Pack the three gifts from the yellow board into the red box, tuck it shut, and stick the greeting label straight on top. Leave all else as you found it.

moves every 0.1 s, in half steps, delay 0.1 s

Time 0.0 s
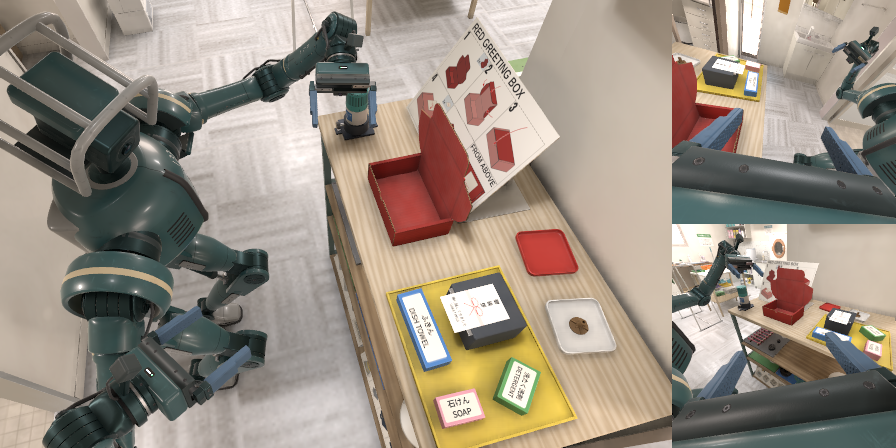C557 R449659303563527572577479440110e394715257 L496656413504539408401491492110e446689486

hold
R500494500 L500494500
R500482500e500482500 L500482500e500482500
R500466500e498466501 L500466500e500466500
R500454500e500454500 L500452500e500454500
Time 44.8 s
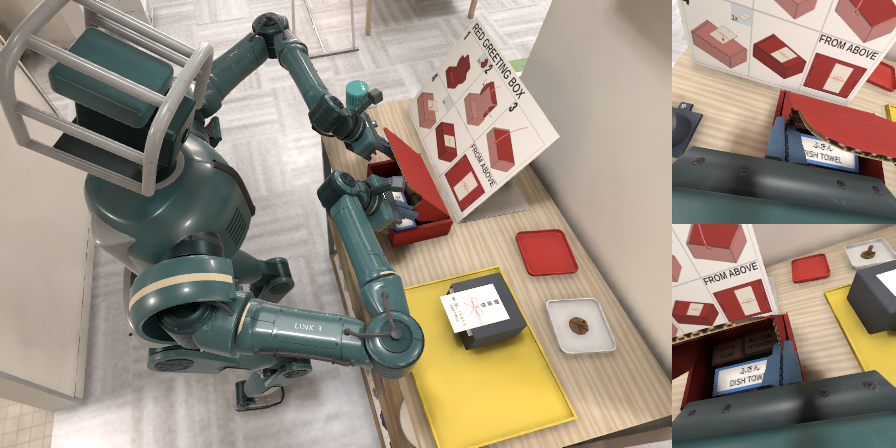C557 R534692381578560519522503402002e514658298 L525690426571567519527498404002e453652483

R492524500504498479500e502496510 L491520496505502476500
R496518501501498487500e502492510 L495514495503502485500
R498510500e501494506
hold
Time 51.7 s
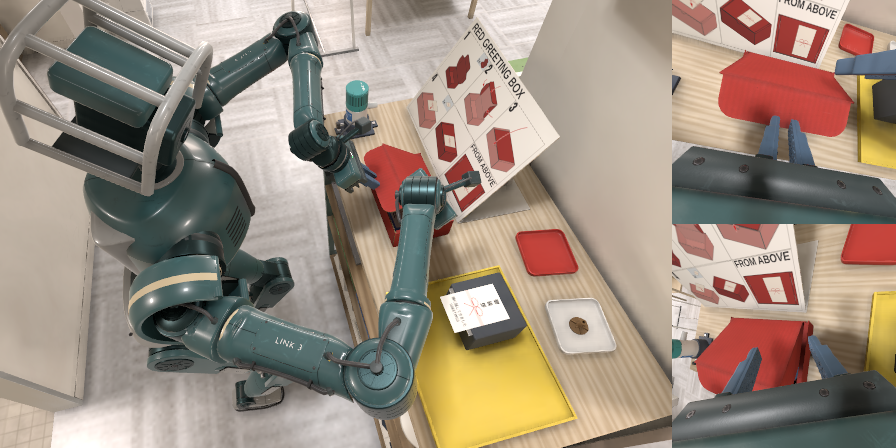C557 R545684386527581551557529423071e508640282 L514685398561577516525500403014e470640464

R516522595501482522519
R515522591501482522500
R516520585500484520510
R511516565501488514500
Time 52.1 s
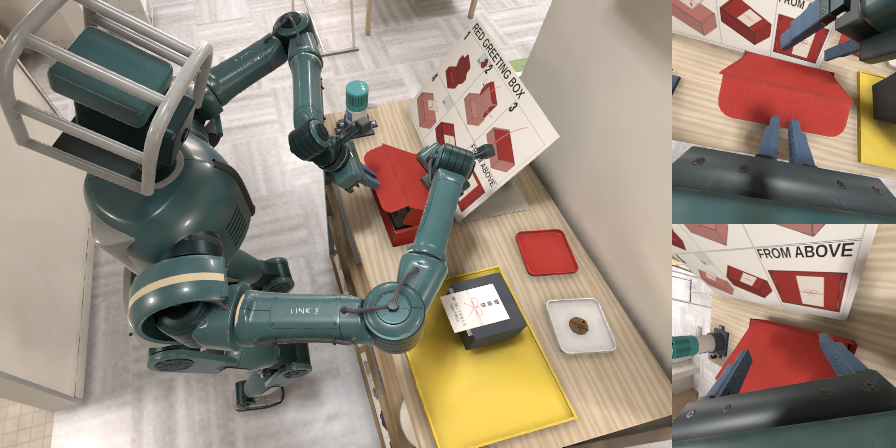C557 R548688406505584554561540431099e514646304 L514685398561577516525500403014e470640464

R507510543502492510500
R506506519
hold
hold
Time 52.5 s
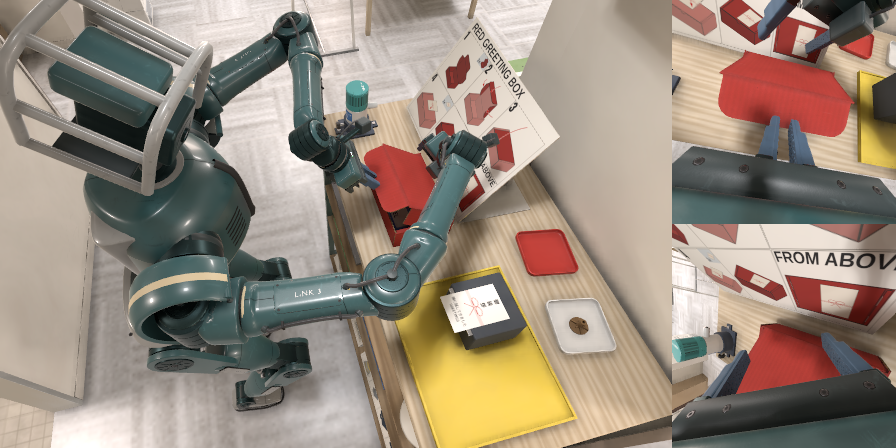C557 R549690414497584554561545435100e514650318 L514685398561577516525500403014e470640464

hold
R500512500
R500528502
R500542502500498500500
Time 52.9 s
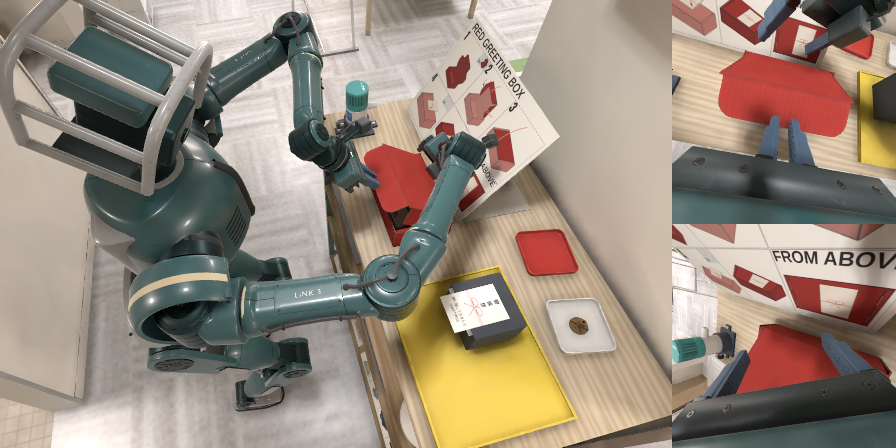C557 R549692414497584554561544435100e514650317 L514685398561577516525500403014e470640464

R500546502 L502504500
R496538499 L507516503501500496500
R489526498 L511526504502500489500
L515528505503500487500
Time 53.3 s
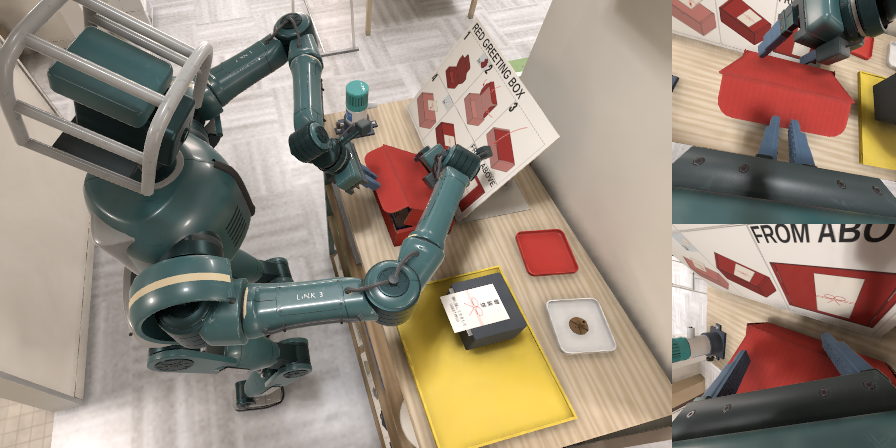C557 R548700414497584555562544436100e514655317 L515688399564575516525500403014e470642464

L517524505505500485500
R496508499498500502500 L520520506505500485500
L518516507503500485500
L520514506503500485500
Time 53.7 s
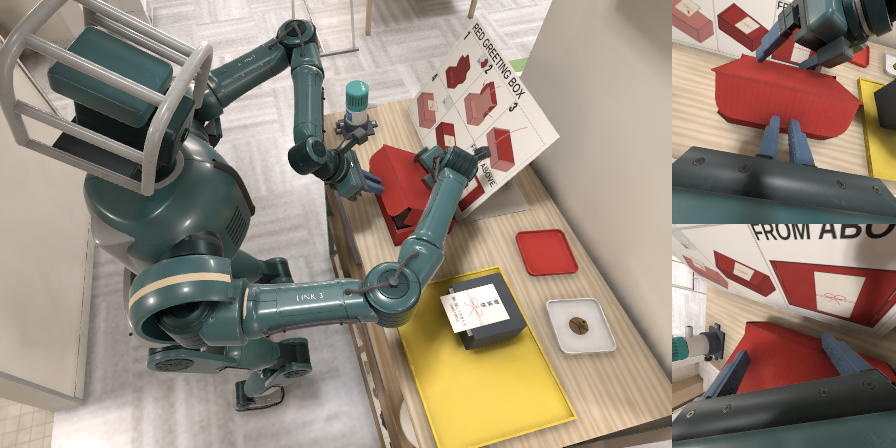C557 R548700414497584554563544436100e514655317 L518692399571568518525500403014e471644463

L520512506503500485500e503506495
L520508506503498487500e504500491
Re500496500 L517506505504500489500
hold
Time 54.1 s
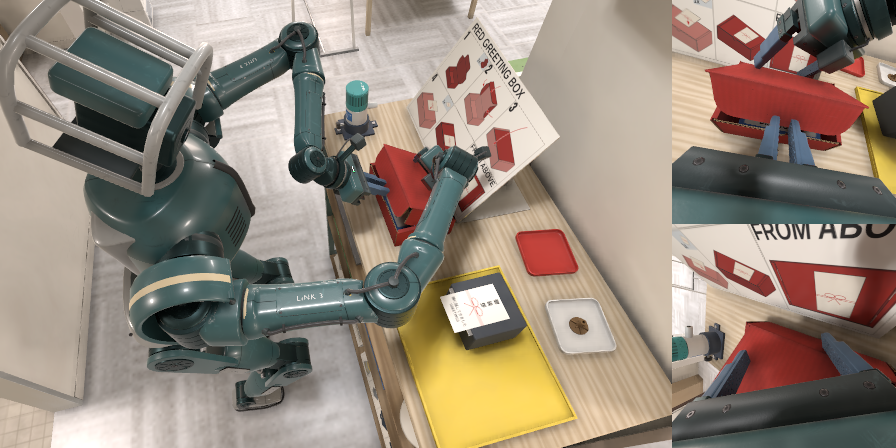C557 R548700414497584554563544436100e514655317 L521694400577560520525500403014e472645463

hold
L504500501
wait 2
R498512500 L504504501500500498500
R498518500 L504508501501500496500
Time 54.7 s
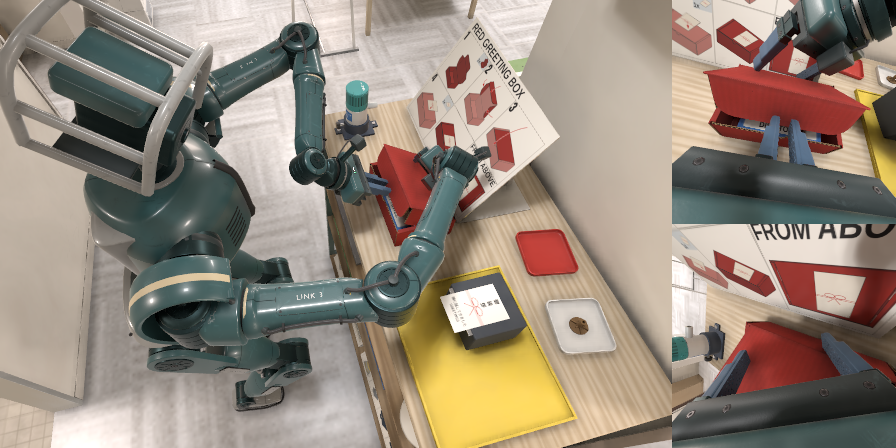C557 R548701414497584555563544436100e514654317 L522694400579558520525500403014e472645462

R500522500 L502516502
R500524500 L500520502
R500526500 L500520500
R500526500 L500518500
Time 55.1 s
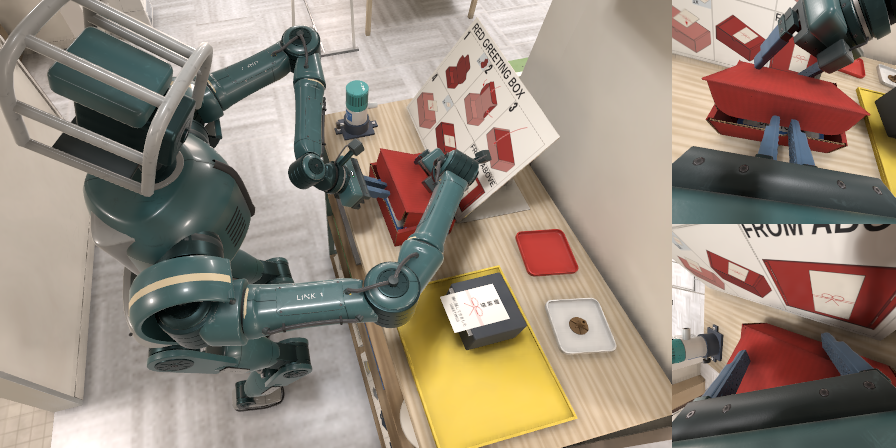C557 R549703414497583555562545436100e514655317 L521697400579557521525500403014e473647462

R500526500 L498512500
R502528500 L496506501
R500526500 L498502500
hold
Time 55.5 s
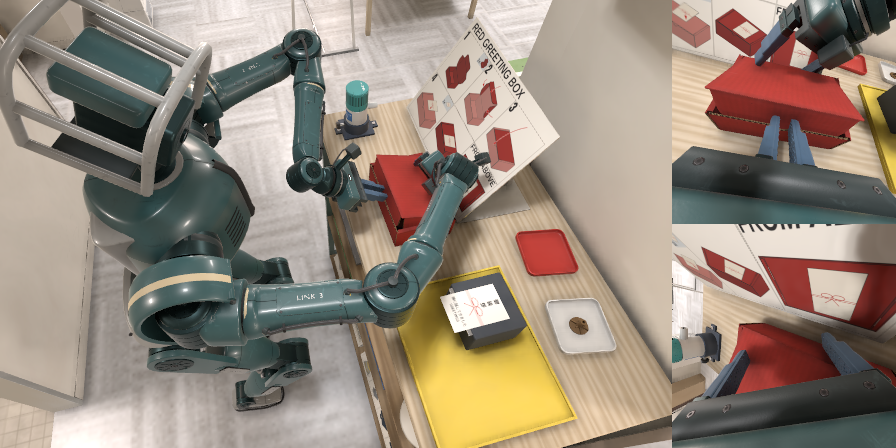C557 R549705414496583556563546437101e514657317 L520699400580557521525500403014e473649462

hold
L500486500
L500470500498500502500
L500460500
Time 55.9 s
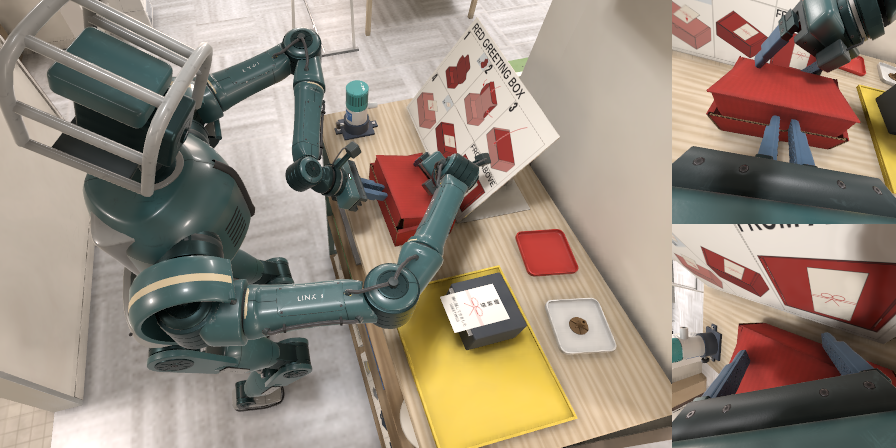C557 R549705414496583556562546437101e514657317 L520697400579557521525500403014e473648462

L502456500498498502500
L513460503499498504500
L528470508498500509500
L539490512498500511500
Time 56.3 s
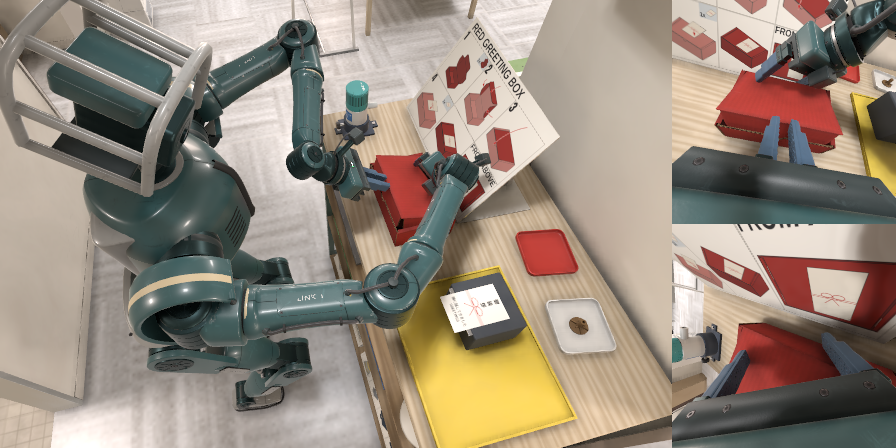C557 R549705414496583556562546437101e514657317 L521688400577560521526500403014e472644463

L539506512498500511500e496498503
L526522507e500502500
L511530504499500504500
L502536502
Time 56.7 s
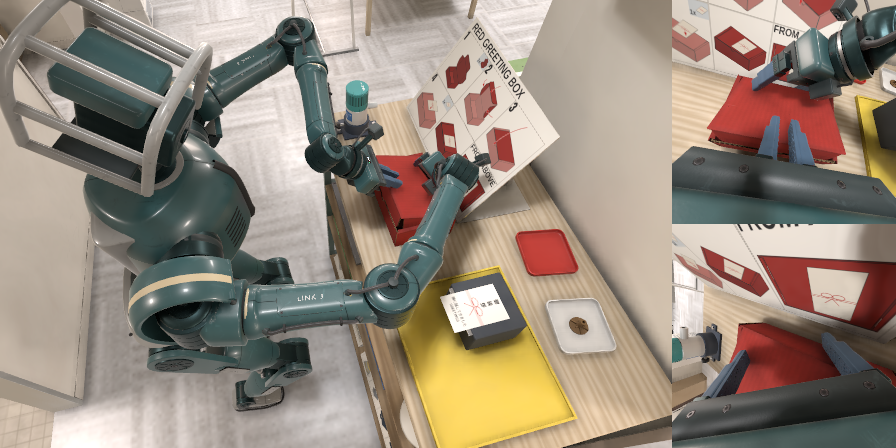C557 R549705414496583556562546437101e514657317 L527691402573565520526500403014e471644464

L500534500498500502500
L498536500
R500512500 L498534500498500502500
L498532500
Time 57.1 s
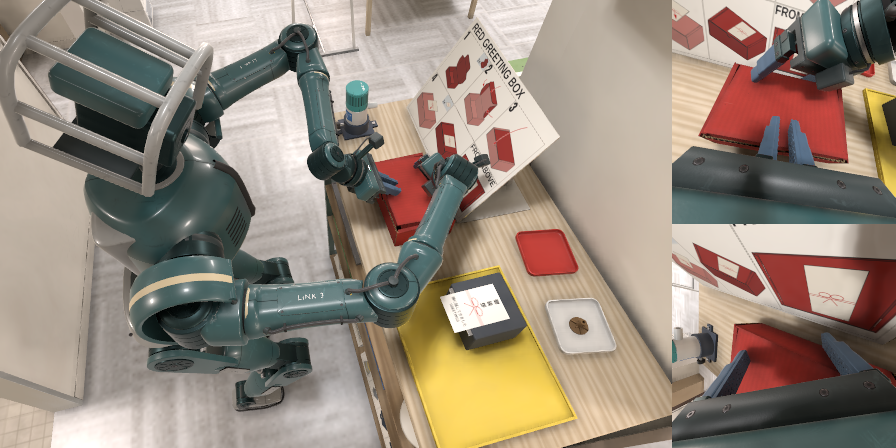C557 R549707414496584554563544436100e514658318 L527698402573566519526500403014e472648464

L498528500500500502500
L500518500
hold
hold
R500482500
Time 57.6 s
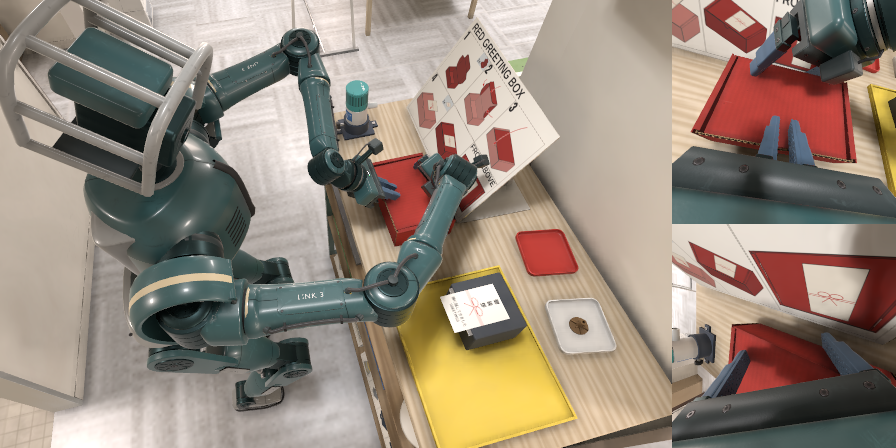C557 R549707414497584554563544436100e514658318 L527701402573566519526500403014e472650464

R500458500
R502426500500500500500
R503414493497498496495
R502428469492492489500
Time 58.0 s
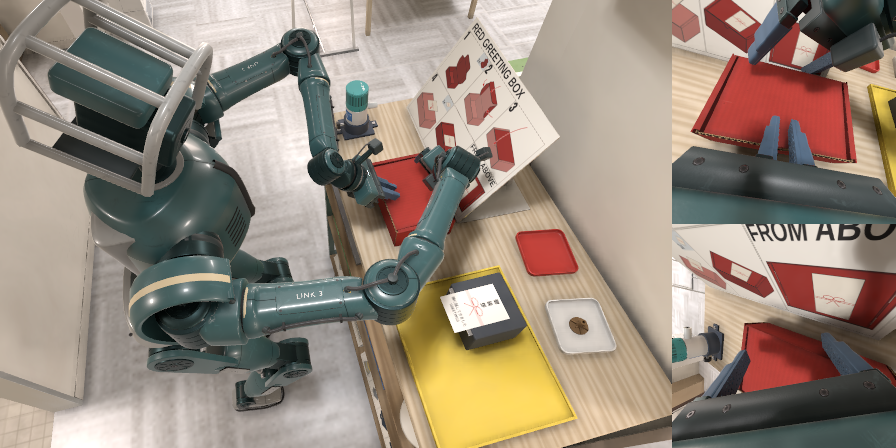C557 R549699414496584554563544436100e514654318 L527701402573566519526500403014e472650464

R498454443488484480495
R499480429485482475500 L500510500
R497494427482480473495 L500506500
R497498427482480473500 L500490502
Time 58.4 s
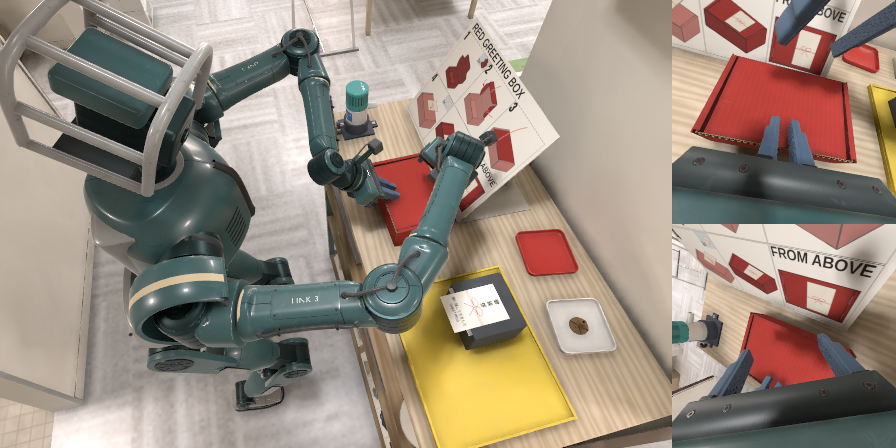C557 R549688402505589546575527440086e514644306 L527701402573566519526500403014e472650464

R497498427482480473496 L501472504501502504500
R497496427482480473500 L506462507501512504500
R495498427482480473495 L507468515501526506503
R495498427483480475500 L508480521502534508500e456480552
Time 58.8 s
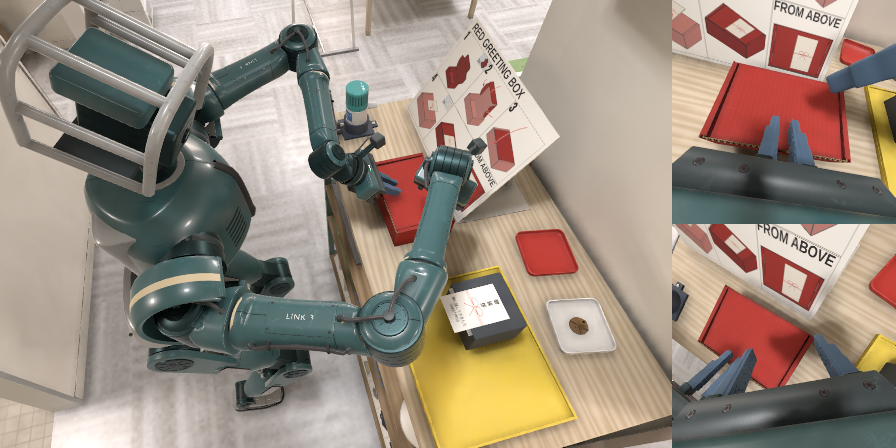C557 R548687386518592536587502450077e511640294 L528695403572568515520501402014e468646468

R495498427483480475495 L508486521502536508500e455484548
R495496427482480473500 L508492521502536508500
R497496429482482473495e474482442 L509494523502536510504
R497496429482482473500 L509494523502538510500
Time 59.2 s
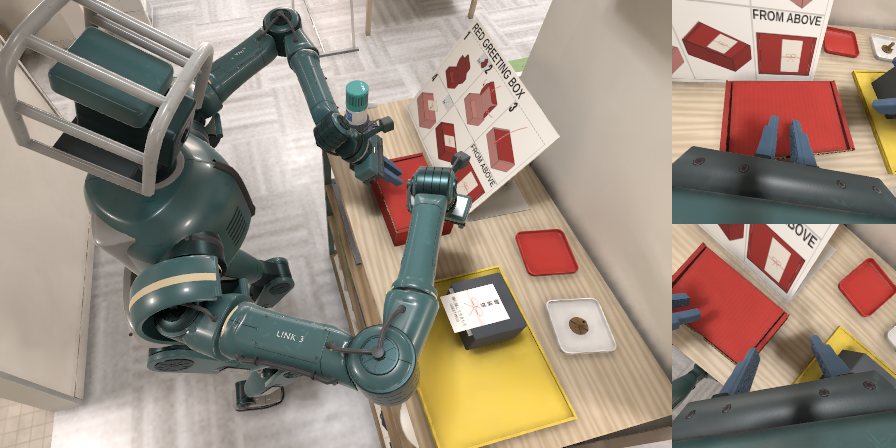C557 R547686370532591527591479465067e507637281 L530693408569572497493503400021e459644478

R497494429482480473496 L507492523502538508500
R495496427483480475500 L507492523504536507500
R496496429483480475495 L507492523504536507503
R497494429482482473500 L507494523502538510500
